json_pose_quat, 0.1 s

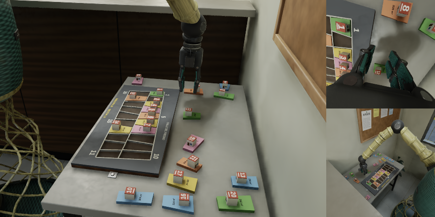R 798 -154 86, -1 0 -100, 90 -44 -1, 40. Base. Camera 458 -1090 541, 22 84 -49, 97 -24 1
{"arm": {"position": [0.798, -0.154, 0.086], "rotation": [0.002, -0.848, -0.530, 0.007], "gripper": 0.040}, "base": [0.000, 0.000, 0.000]}

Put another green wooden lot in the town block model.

{"arm": {"position": [0.854, -0.140, 0.083], "rotation": [0.001, -0.852, -0.524, 0.004]}}
